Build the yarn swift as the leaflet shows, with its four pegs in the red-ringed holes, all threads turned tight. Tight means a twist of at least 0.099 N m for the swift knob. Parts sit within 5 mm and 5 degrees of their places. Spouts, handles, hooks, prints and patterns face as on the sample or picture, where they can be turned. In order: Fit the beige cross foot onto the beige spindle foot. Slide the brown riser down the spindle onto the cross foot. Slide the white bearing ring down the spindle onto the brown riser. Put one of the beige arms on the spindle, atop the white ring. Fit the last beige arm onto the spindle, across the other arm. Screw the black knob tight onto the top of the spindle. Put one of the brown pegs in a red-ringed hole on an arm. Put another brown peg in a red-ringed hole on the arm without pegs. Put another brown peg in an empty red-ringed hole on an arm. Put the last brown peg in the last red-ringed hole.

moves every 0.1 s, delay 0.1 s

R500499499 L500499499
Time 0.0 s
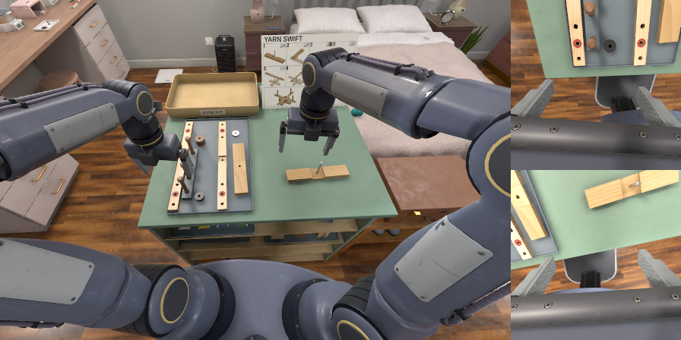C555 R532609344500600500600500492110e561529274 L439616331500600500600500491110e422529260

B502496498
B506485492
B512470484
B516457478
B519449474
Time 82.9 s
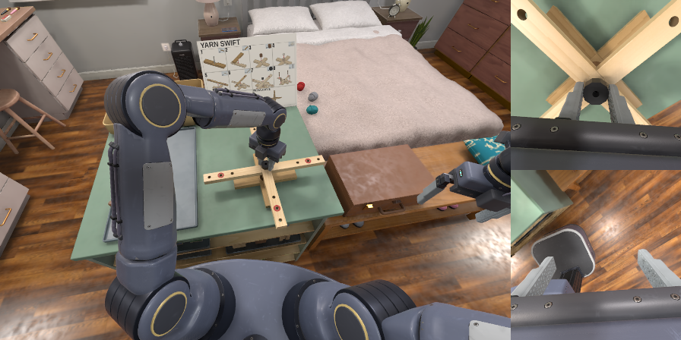C555 R609608300500600500593500463110e582533228 L508647359500600501565501424032e455549316

L501500496499560500500
L501500496499561500500
L501500496499561500500
L500500497499557500500
L500500497499544500500
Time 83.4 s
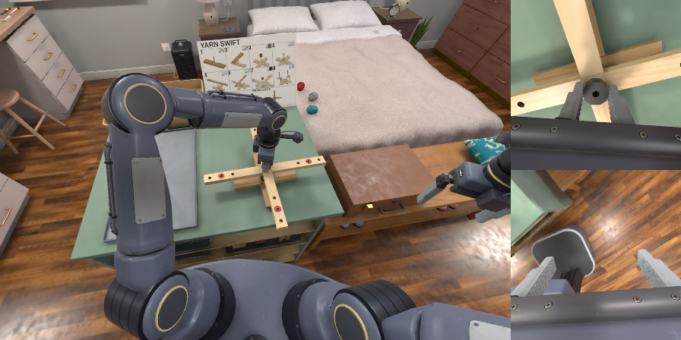C555 R609608300500600500593500463110e582533228 L508647358500600501463500407032e449553320

L499500497499528500500
L499500497499522500500
L499500497499520500500
L499500497499519500500
L499500496499522500500
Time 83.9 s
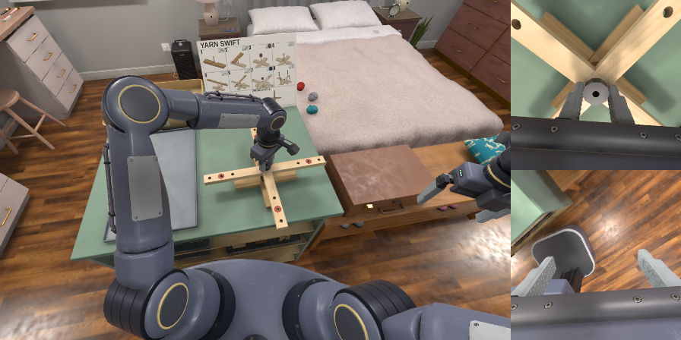C555 R609608300500600500593500463110e582533228 L508647358500600501427501431032e446555322

L499500496499536500500
L498500496499551500500
L498500497499558500500e488515510
L497500498499560500500
L497500499499560500500
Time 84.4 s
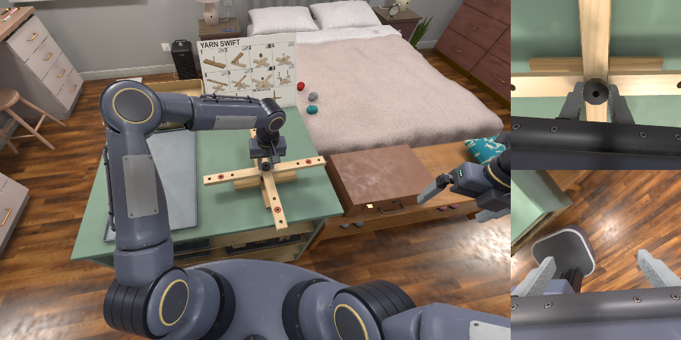C555 R609608300500600500593500463110e582533228 L508647357500600500401500513032e441561325

L497500499500558500512
L497500499500549501500
L497500499500537501500
L499500499500521500500
hold
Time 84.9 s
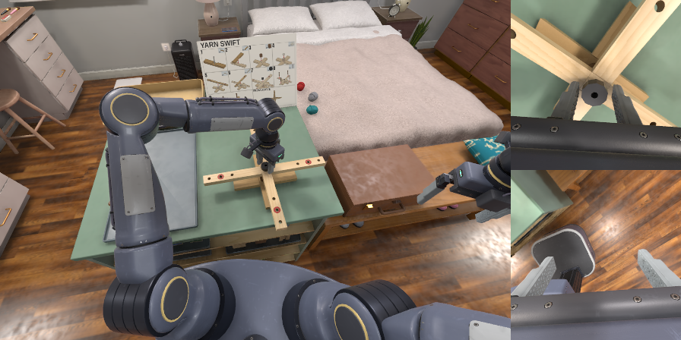C555 R609608300500600500593500463110e582533228 L507647358500600500437500578044e438565328

hold
hold
L499499499500487500500
L499499499500473500500
L499499500500459500500e504494497
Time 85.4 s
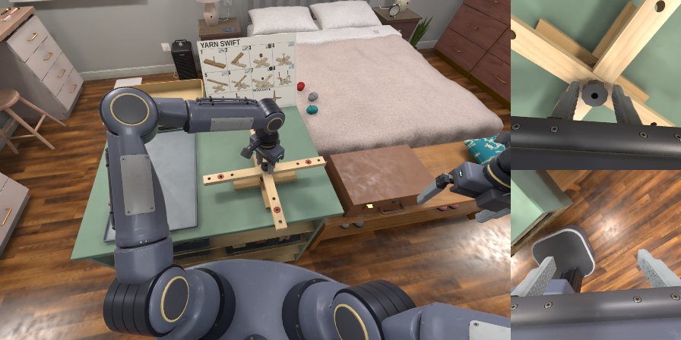C555 R609608300500600500593500463110e582533228 L507647357500600500425500566044e439564327

L500499500500449500500
L500499499500445500500
L500499499501443500500
L499499499501442500500
L499499499500442500500
